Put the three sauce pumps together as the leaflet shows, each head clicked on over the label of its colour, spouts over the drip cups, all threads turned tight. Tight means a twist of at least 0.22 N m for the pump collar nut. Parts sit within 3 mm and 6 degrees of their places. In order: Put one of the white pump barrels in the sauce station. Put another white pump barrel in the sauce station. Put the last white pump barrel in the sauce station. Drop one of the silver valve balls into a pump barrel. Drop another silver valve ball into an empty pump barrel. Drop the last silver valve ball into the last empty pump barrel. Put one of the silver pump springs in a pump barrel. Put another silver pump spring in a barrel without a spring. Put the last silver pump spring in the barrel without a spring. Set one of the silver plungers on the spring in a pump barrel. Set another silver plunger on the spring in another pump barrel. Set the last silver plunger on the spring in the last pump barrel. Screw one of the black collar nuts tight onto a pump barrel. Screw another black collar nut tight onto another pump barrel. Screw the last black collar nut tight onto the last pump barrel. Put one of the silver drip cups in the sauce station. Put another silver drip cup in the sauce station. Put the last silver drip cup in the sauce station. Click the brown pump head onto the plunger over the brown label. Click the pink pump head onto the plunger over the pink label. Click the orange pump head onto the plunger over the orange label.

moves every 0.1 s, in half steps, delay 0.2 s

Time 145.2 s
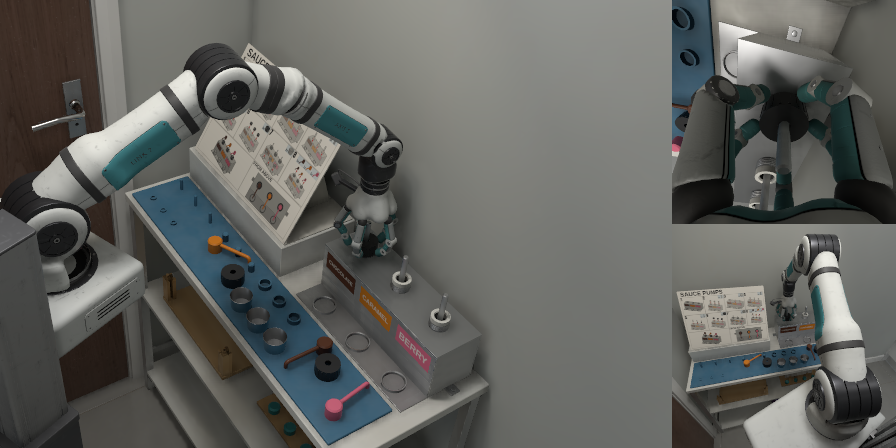C540 R541800586500600500600500510058t500463646i535488647m521530647r478530647l465488646e466683542

R498498499500398500500
R498498499500400500500
R499498497500400500500
R498498499500400500500
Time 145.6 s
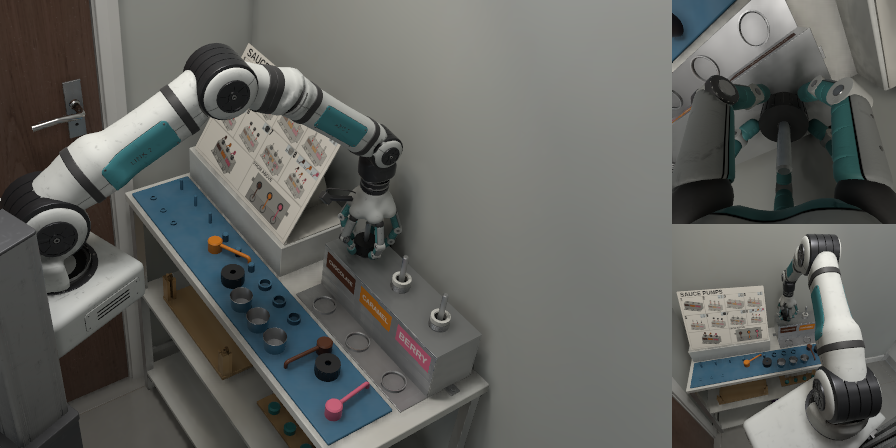C540 R541800586500600500557500582058t500463646i535488647m521530647r478530647l465488646e466682542

R498498499500400500500
R498498499500400500500
R499498497500400500500
R499498497500400500500
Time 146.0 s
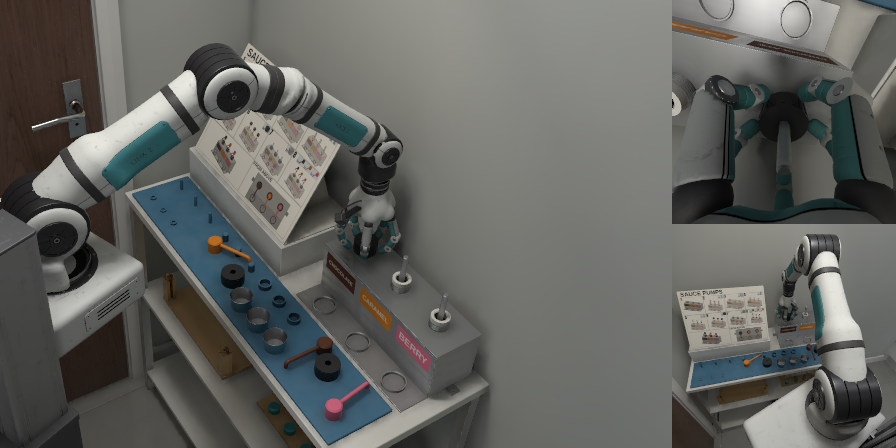C540 R541800586500600500493500600058t500463646i535488647m521530647r478530647l465488646e466683542

R498498499500400500500
R498496499500400500500
R498496499500400500500
R498498499501400498500t500503500i496501500m498497500r502497500l503501500
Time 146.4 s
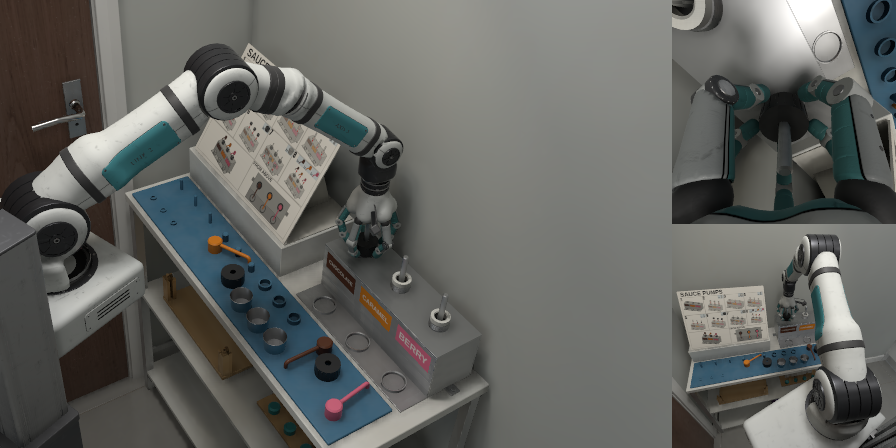C540 R541800586500600500426500567058t500463646i535488647m521530647r478530647l465488646e466683542

R498498499501400498500t500505500i495502500m497496500r503496500l504502500
R498498499500418500500i495502500m497496500
R499498497500458500500t500505500i495502500m497496500r503496500l504501500
R499498497500510500500t500501499i497501499m499498499r501499499l501500499
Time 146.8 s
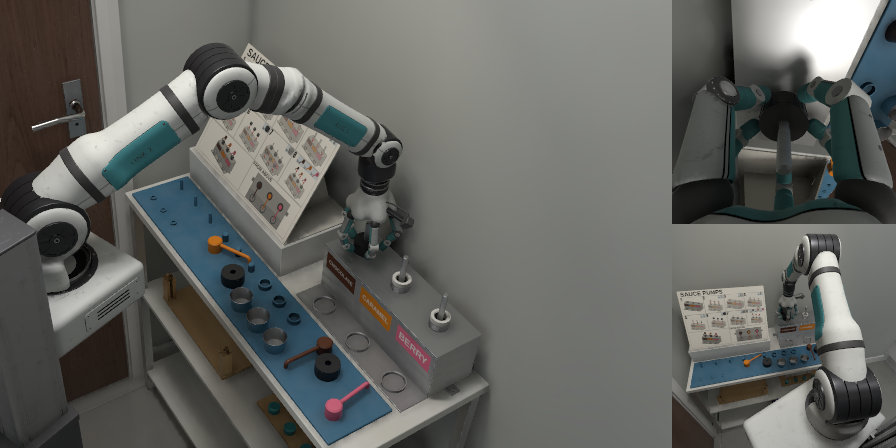C540 R541800586500600500400500492051t500467647i532490647m519527647r480527647l468490646e466682542

R498498499500560500500t500505498i493502497m496494497r504494497l506502498
R498500499500590500500t500508497i488503495m493490495r507490495l511503496
R498498499500600500500t500510496i487504494m492489494r508489494l513504495
R498498499500600500500r507490495
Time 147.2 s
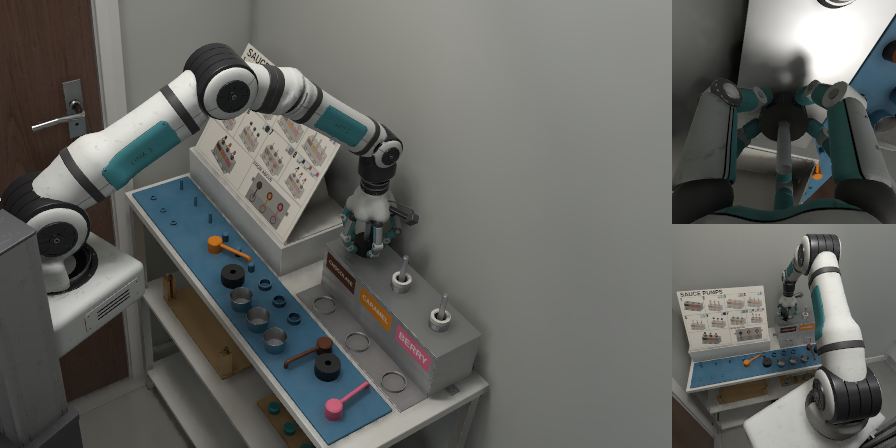C540 R541801586500600500402500517048t500467646i530490647m518526646r481526646l469490646e466683542

R498498499500600500500m493490495
R499496497500600500500
R499496497500602500500
R498496499500602500500
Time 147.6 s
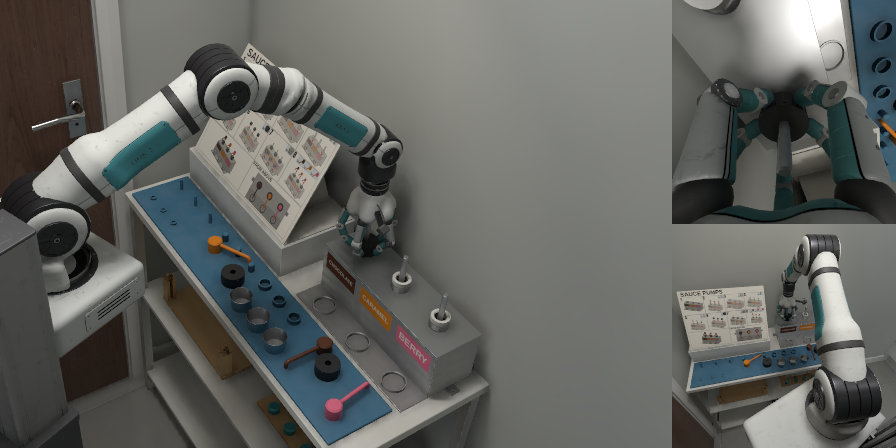C540 R541801586500600500449500586047t500468646i530490646m518525646r482525646l470491646e466683542

R498496499500600500500
R498496499501600498500
R498496499501600498500
R499496497502600501500
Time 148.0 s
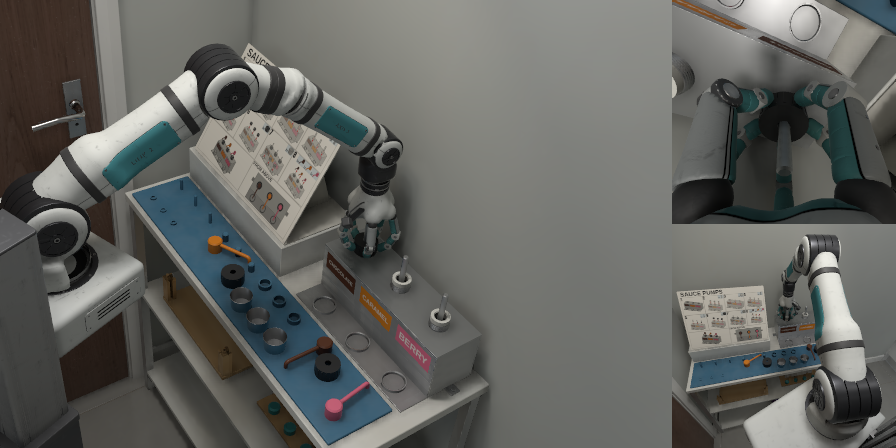C540 R541801586500600500514500599047t500468646i530490646m518525646r482525646l470491646e466683543

R499496497502600501500
R498496499500600500500
R498496499500602500500l512502496
R496496498500602500500
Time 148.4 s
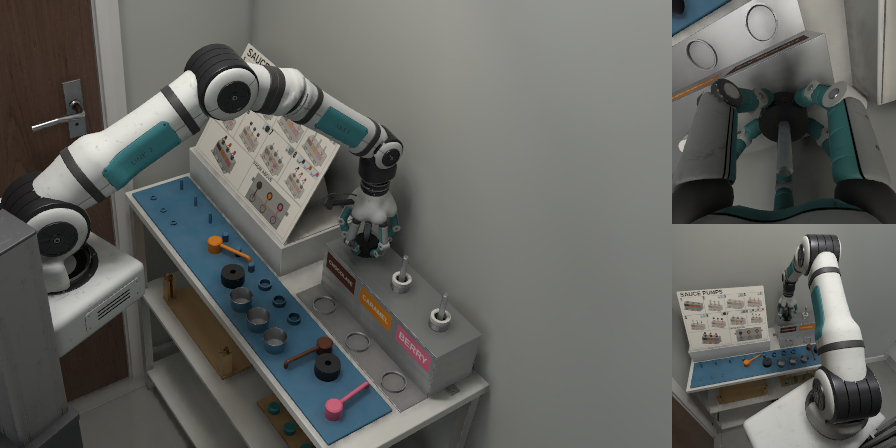C540 R541801586500600500579500561047t500468646i530490646m518525646r482525646l470491646e467683542

R496496498500600500500
R498496499500600500500
R498496499500600500500t500504499i494502498m496495498r503495498l506501498
R496496498501600498500t500501500i499500500m500500501r501500500l500501500
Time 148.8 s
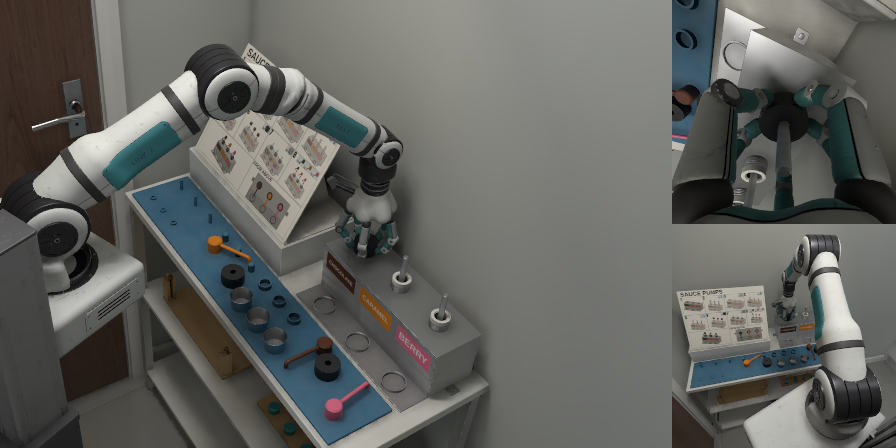C540 R541801586500600500598500479047t500468646i530490646m518525646r482525646l470491646e467683542

R498496499501582498500t500499500i501500500m500501500r500501500l499500500
R498498499500542500500m500501500
Rt500499499i501500499m500500499r499500499l499499499
Rt500499500m501501500r499500500l499499500
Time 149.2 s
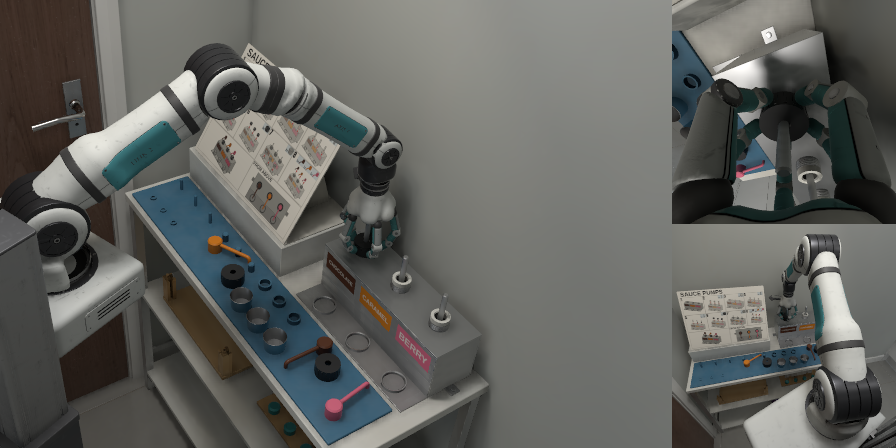C540 R541801586500600500572500430050t500467646i531490646m519527647r481527646l468491646e467683542

Rt500497500i503499500m502502500r498502500l498498500
R498498499500480500500i502499500m501502499l498499500
R498498499500440500500i502499500r499501500
R499498497500410500500i502499500m501501500r499501500l499499500
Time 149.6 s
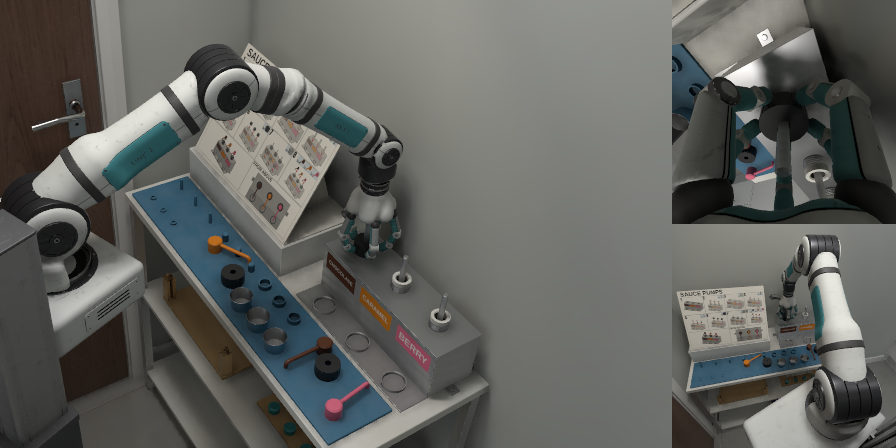C540 R541801586500600500575500434054t500465646i533489646m520528646r480529646l467490646e467683543

R499498497500400500500t500499500l499499500
R498498499500400500500m501501501l499499501
R498498499500400500500i501500501r499501501
R498498499500400500500m501501500
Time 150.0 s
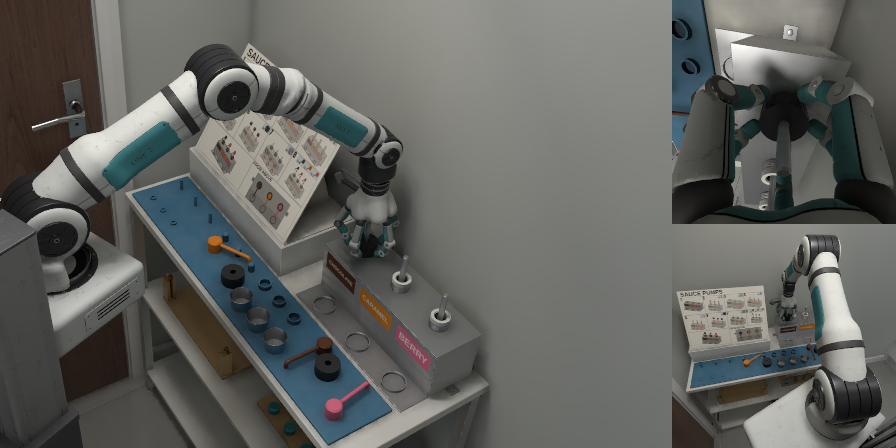C540 R541801586500600500600500501057t500463646i535489646m521529646r479529646l465489646e467683543

R499498497500400500500
R499498497500400500500
R498496499500400500500
R498496499500400500500
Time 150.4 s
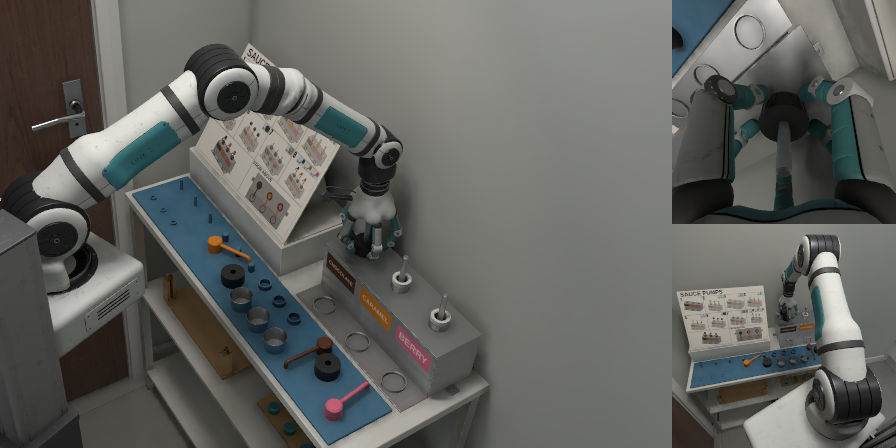C540 R541801586500600500564500577059t500463646i536489647m522530646r478530647l465488647e467683542

R498498499500400500500
R498498499500400500500
R498498499500400500500
R498498499500400500500
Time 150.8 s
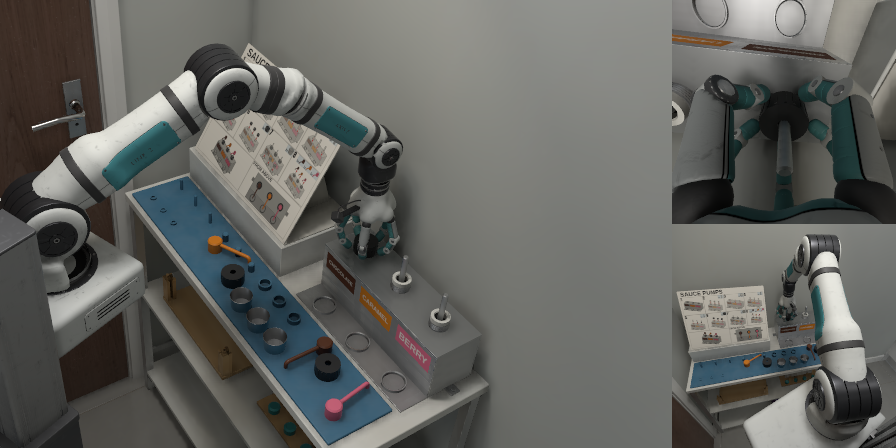C540 R541801586500600500503500600059t500463646i536489647m522530646r478530647l465488647e467683542

R499498497500400500500
R499498497500400500500
R498498499500400500500
R498498499501400498500
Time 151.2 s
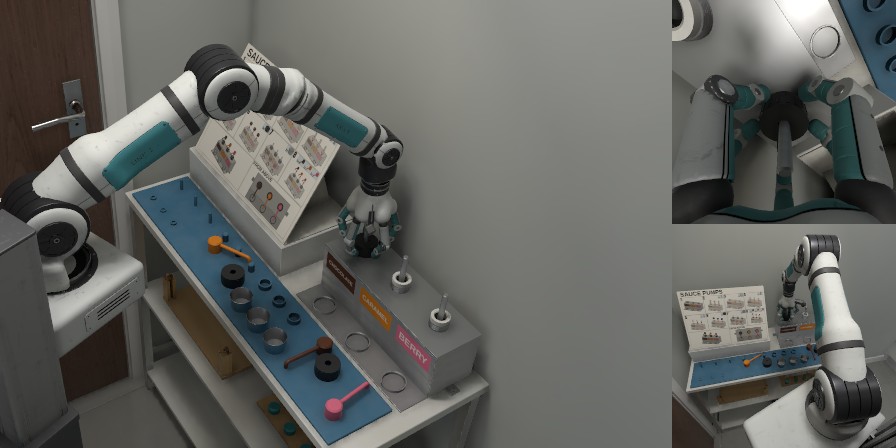C540 R541801586500600500426500567059t500463646i536489647m522530646r478530647l465488647e467683542

R498498499501398498500t500502501i496501500m498498501r503496500l504501500
R499498497500400500500t500504501i494502500m497497501r504495500l505502500
R498498499500420500500m497496501l505502500
R498498499500458500500t500505500i495501500m497495500r503496500l504502500
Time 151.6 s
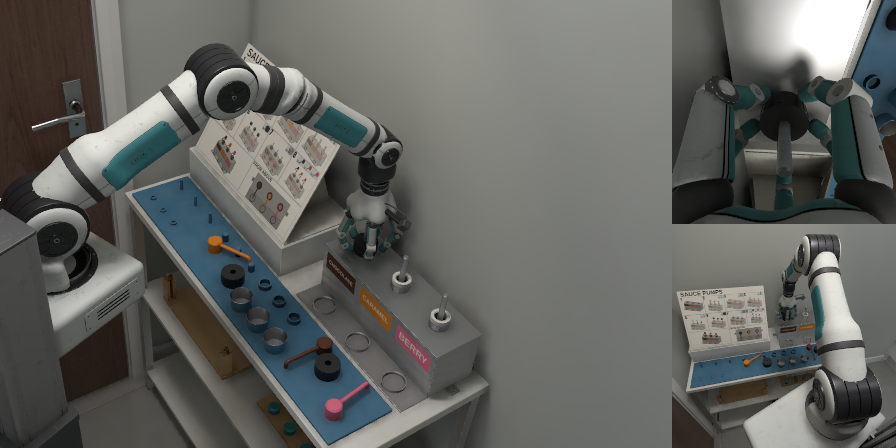C540 R541801586500600500400500498053t500466647i532490647m521529647r480527647l468489647e467683542

R498498499500508500500t500503498i495501498m497496498r503496498l504501498
R499498497500560500500t500506497i491502496m495493496r506492496l509503496
R499498497500590500500t500507497i489504495m493492495r507490495l511503495
R499498497500600500500
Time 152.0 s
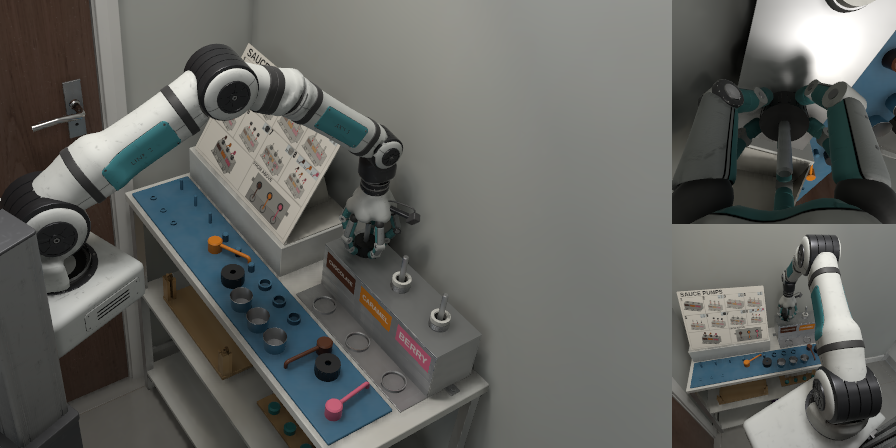C540 R541801586500600500402500517048t500468646i530490647m519526646r482526647l470491646e467683542

R498496499500602500500
R498496499500600500500m495493497
R498496499500600500500
R498496499500600500500
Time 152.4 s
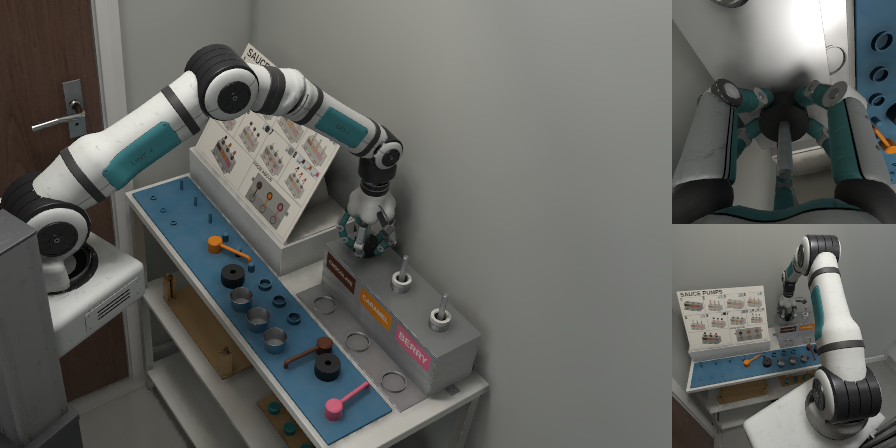C540 R541801586500600500434500575047t500468646i530490646m519526646r482525647l470490646e467683542

R498496499500600500500
R496496498500600500500
R496496498500602500500
R498496499500602500500
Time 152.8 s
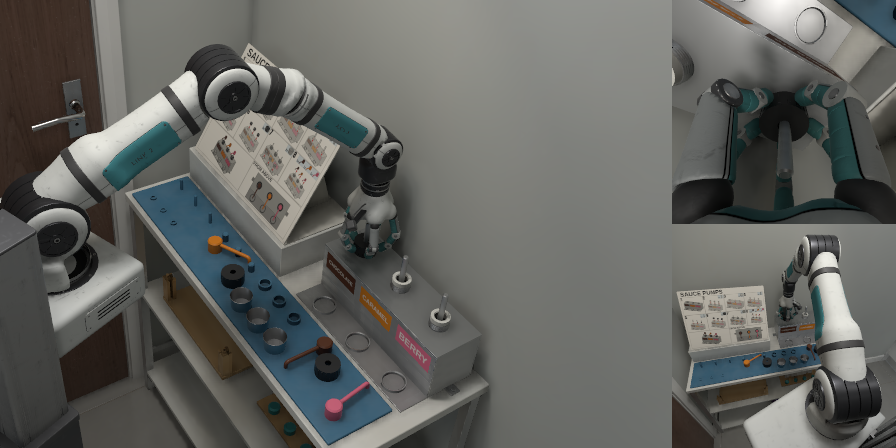C540 R541801586500600500514500599047t500468646i530490646m519526646r482525647l470491646e467683542

R498496499500600500500
R496496498500600500500
R496496498500600500500
R498496499500600500500i490504496m494493497r506490496l510501497
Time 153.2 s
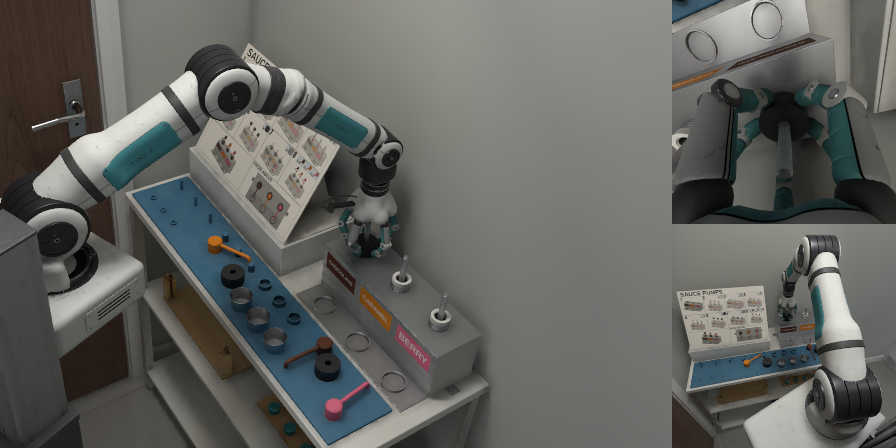C540 R541801586500600500579500561047t500468646i530490646m519526646r482525647l470491646e467683543

R498496499500600500500
R498496499501600498500
R496496498501602498500
R498496499502602501500
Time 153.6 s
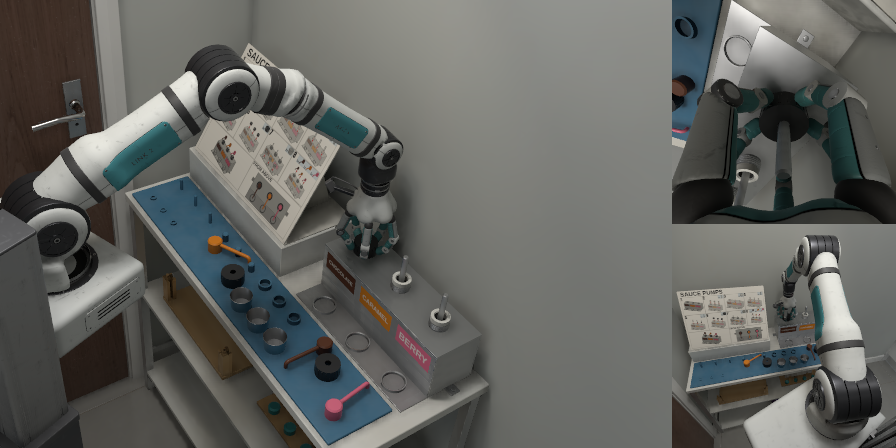C540 R541801586500600500599500489047t500468646i530490646m519525646r482526647l470491646e467683543

R498496499502602501500i491507496m492495496r504489495l511499496
R498498499500582500500i493510496m490497497r501487495l512497496
R498498499500542500500i493511496r499486495
R496498498500514500500l513495495
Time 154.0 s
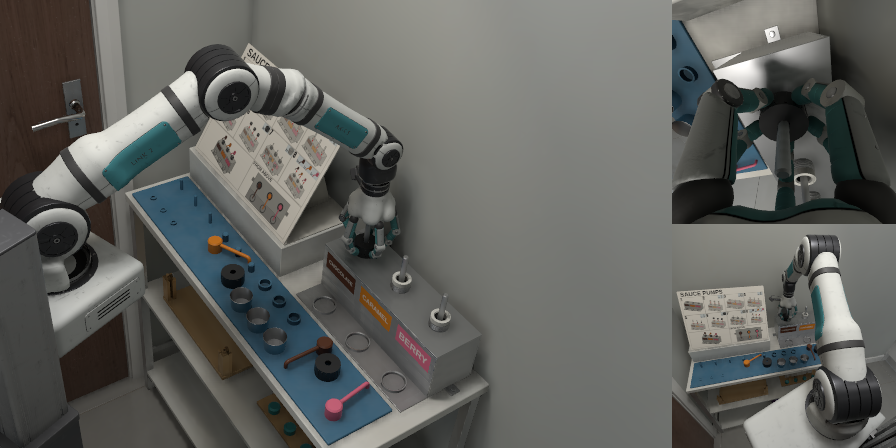C540 R541801586500600500573500432047t500468646i529488646m520524646r485528646l469493646e467683542

Ri493511496m491497497r498485496
hold
Rt500504499i496505498m495498499r501493498l507499498
R498496499t500501500i499500500m500499500r501500500l501500500
Rt500499500i500499500m501500500r500501500l499501500
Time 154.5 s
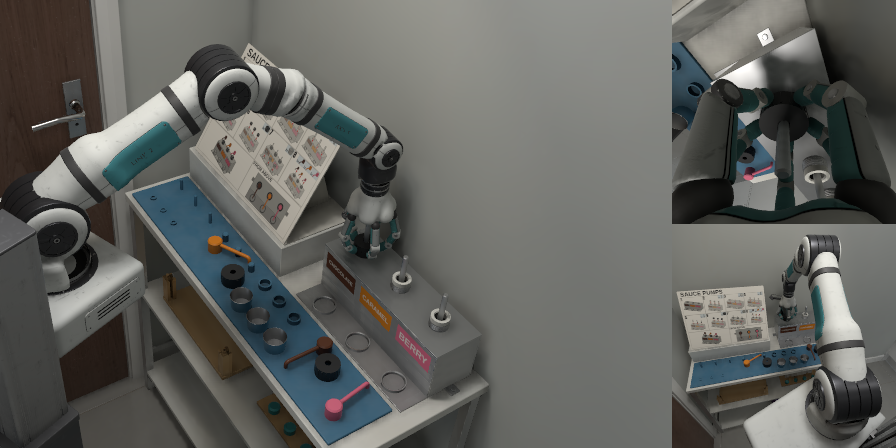C540 R541801586500600500572500431048t500468646i530489646m519525646r485527646l469492646e467683542

Ri500499500l499500500
Rt500499500i501500500m500501500r499500500
Rt500499500i501500500m500501500r499500500l499499500
R496486498500498500500t500495500i504499500m502504500r497503500l496498500
R493464497500494500500t500495500i505499500m503505500r494504500l495496500
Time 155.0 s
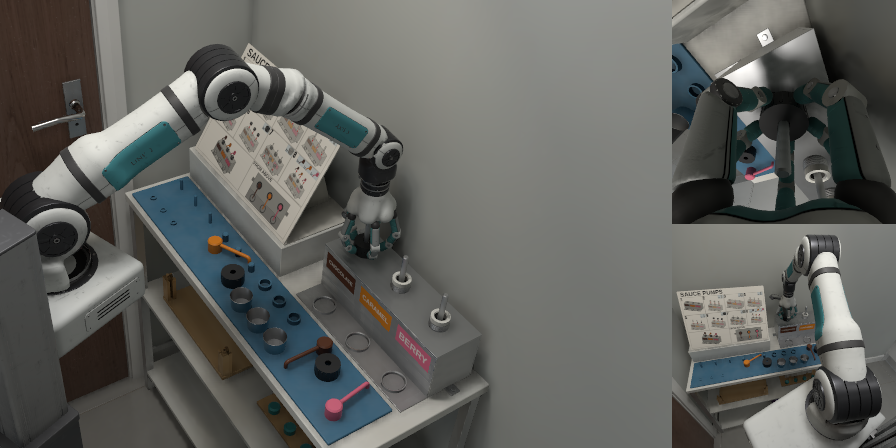C540 R541801586500600500572500430051t500466647i531488647m521526647r484530647l467493647e467683542

R490442494500486500500i505500500m502504500r494503500
R483428489500474500500m501503500r495501500l498497500
R473422487500466500500
R465424486500466500500r499499500
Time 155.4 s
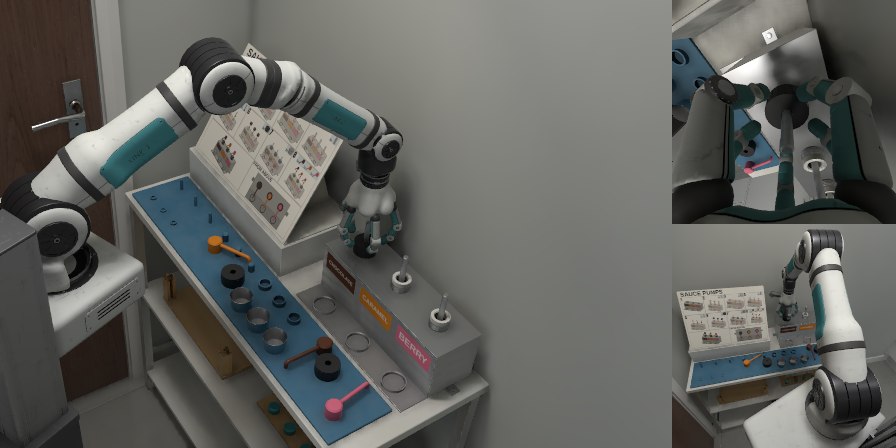C540 R539792585500600500577500436061t500461647i536487647m523530647r479533647l463490647e463676540

R457428485500466500500
R448434483500466500500
R440444484500466500500
R429458484499464502500
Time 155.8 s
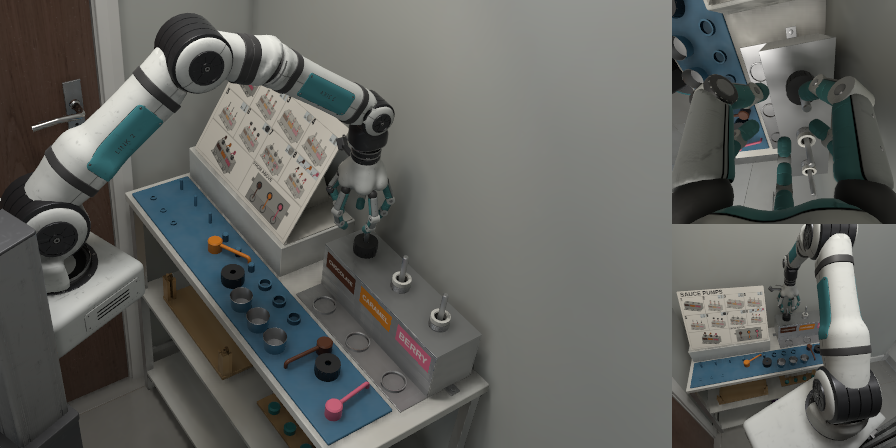C540 R529774582501600500593500462062t500461647i537488647m523531647r477532647l463489647e452663535

R422472484499464502500
R420484485499466502500
R419496487499466502500
R418508488500466500500
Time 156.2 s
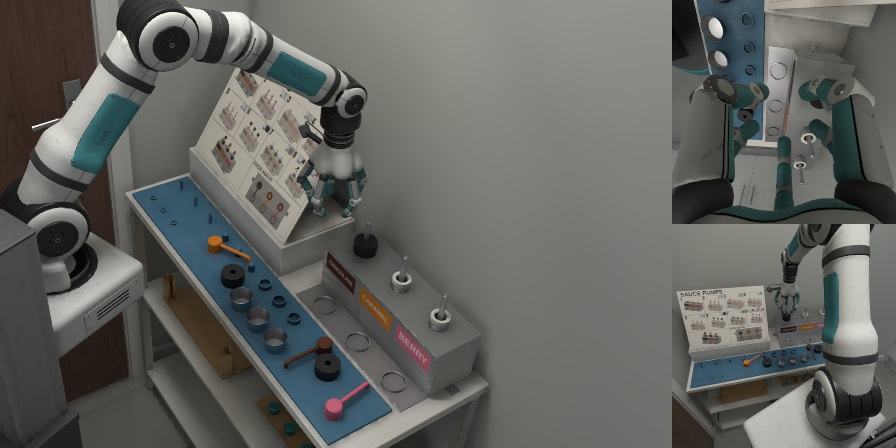C540 R515768579501600501599500485062t500461647i537488647m523531647r477532647l463489647e440653530

R418520488500466500500
R420528489499466502500
R426534492499466502500
R429540495500464500500
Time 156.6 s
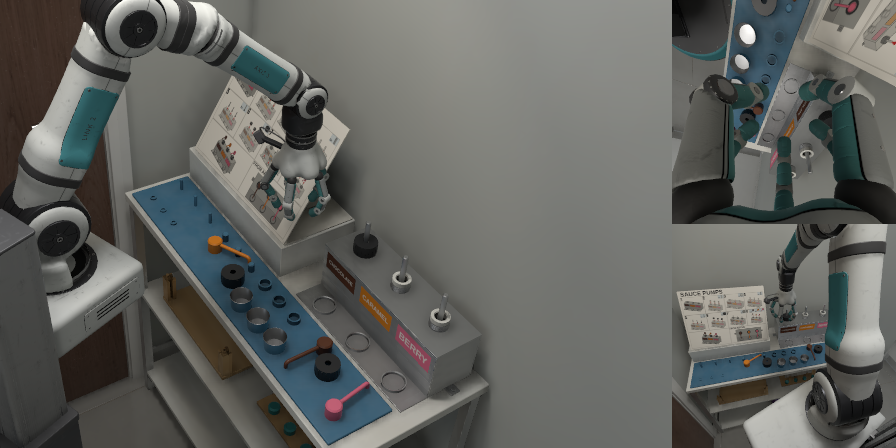C540 R497771577501600500599499512062t500461647i537488647m523531647r477532647l463488647e430648527

R431544496500464500500
R434550497500466500500
R438556499499466502500
R442560500499466502500
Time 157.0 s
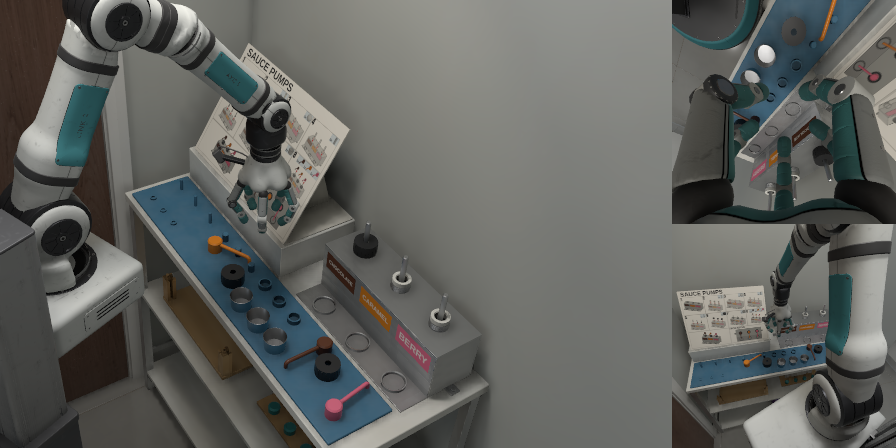C540 R481781576501600500592499538062t500461647i537488647m523531647r477532647l463488647e427647528

R448562505502466501500
R455566510502466501500
R462570513500464500500
R474574515500464500500
